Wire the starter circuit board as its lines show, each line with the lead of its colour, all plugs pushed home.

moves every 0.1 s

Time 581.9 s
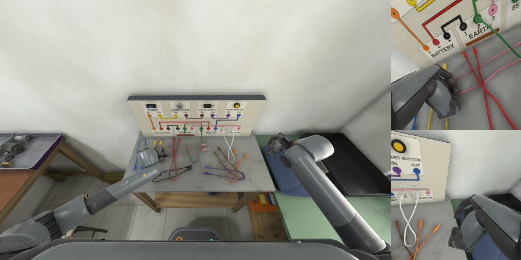C549 R588631337464592513556511582010t517528608i526565609m506544575r487540567e608602222 L452673348512599499527496404000t517462608i524449609m506456572r487460563e399604253 E500549

Lm500500497r500500497
Lm500500497r500500497
Lm500500497r500500497
Lm500500497
Lm500500497r500499497
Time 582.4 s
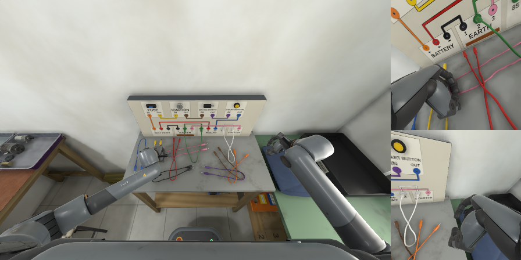C549 R588631337464592513556511582010t517528608i526565609m506544575r487540567e608602222 L452673348512599499527496404000t517462608i524449609m506456567r487459559e399604253 E500549

Lm500500497
hold
L500502500m500499498r500499499
hold
L500499499
L500495499r500499500
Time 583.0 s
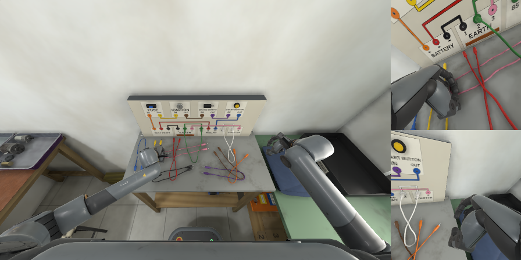C549 R588631337464592513556511582010t517528608i526565609m506544575r487540567e608602222 L452673347512599499527496404000t517462608i524449609m506455563r486458556e399604253 E500549

L500488501
L500482501t501494498i500506497
L500474500t501496499i500504498
L499468500m500500501r500501501
L500462500m500501503r500501502e489487505
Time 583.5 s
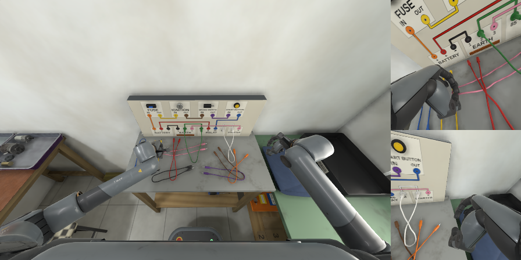C549 R588631337464592513556511582010t517528608i526565609m506544575r487540567e608602222 L452660348512599499527496404000t517462608i524449610m506455564r486458557e396601253 E500549

L501456501
L502453502r500501502
L504453504m500500501
L505454504
L505454505e496487516
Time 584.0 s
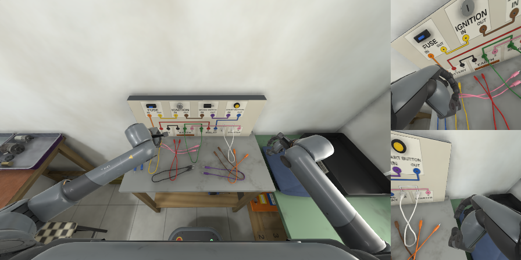C549 R588631337464592513556511582010t517528608i526565609m506544575r487540567e608602222 L453634349512599500527496404000t517462608i524449610m506456567r487459559e392595258 E500549

L505454505
L505453505m500500501
L506454505
L506454505r500500501
L506454505499501500500
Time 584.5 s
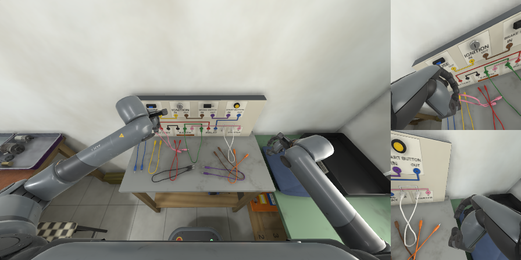C549 R588631337464592513556511582010t517528608i526565609m506544575r487540567e608602222 L456608352512599499527496404000t517462608i524449610m506456568r487459560e393589269 E500549

L506454505e505485524
L506453506e505483525
L505454505
L505459504
L504463504e505481519
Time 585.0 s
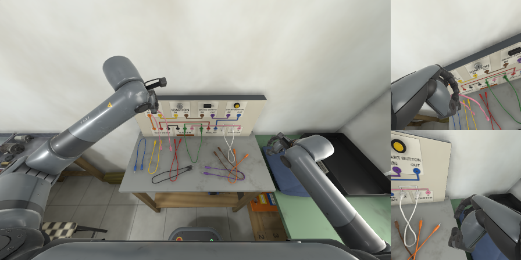C549 R588631337464592513556511582010t517528608i526565609m506544575r487540567e608602222 L460584354512599499526495404000t517462608i524449610m506456568r487459560e396581282 E500549

L503470502e498475513
L501478501e493474507
L499487500e495484503
hold
hold
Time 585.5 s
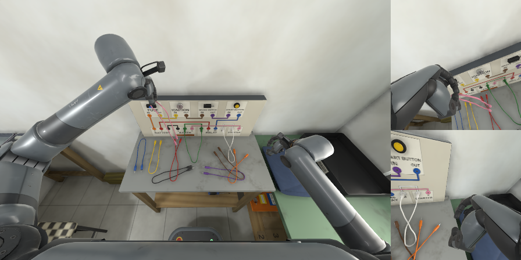C549 R588631337464592513556511582010t517528608i526565609m506544575r487540567e608602222 L460576355512599499526495404000t517462608i524449610m506456568r487459560e395571286 E500549

hold
L501500500
hold
hold
hold
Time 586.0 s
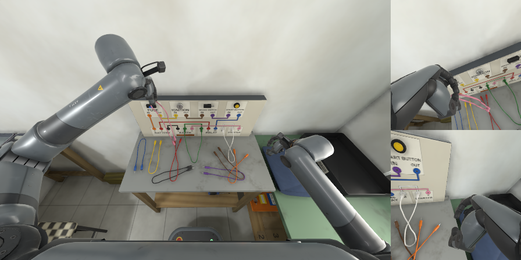C549 R588631337464592513556511582010t517528608i526565609m506544575r487540567e608602222 L460576355512599499526495404000t517462608i524449610m506456568r487459560e395571286 E500549

hold
hold
hold
hold
hold
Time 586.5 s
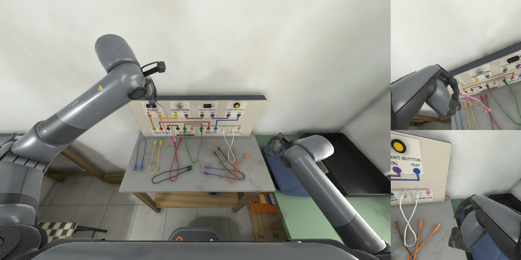C549 R588631337464592513556511582010t517528608i526565609m506544575r487540567e608602222 L460576355512599499526495404000t517462608i524449610m506456568r487459560e395571286 E500549

hold
hold
hold
hold
hold
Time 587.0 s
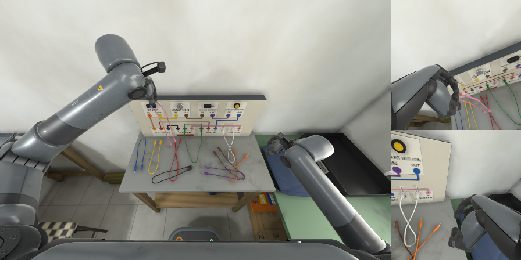C549 R588631337464592513556511582010t517528608i526565609m506544575r487540567e608602222 L460576355512599499526495404000t517462608i524449610m506456568r487459560e395571286 E500549

hold
hold
hold
hold
hold
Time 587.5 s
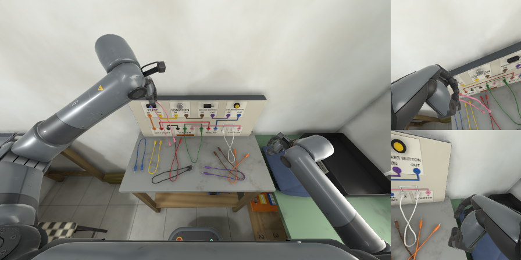C549 R588631337464592513556511582010t517528608i526565609m506544575r487540567e608602222 L460576355512599499526495404000t517462608i524449610m506456568r487459560e395571286 E500549

hold
hold
hold
hold
hold
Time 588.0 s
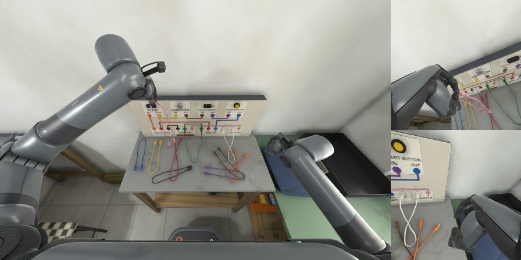C549 R588631337464592513556511582010t517528608i526565609m506544575r487540567e608602222 L460576355512599499526495404000t517462608i524449610m506456568r487459560e395571286 E500549

hold
hold
R507500500 L505499500
R515500500 L511498501500499498500
R522500499 L517497502500499497500e506494509
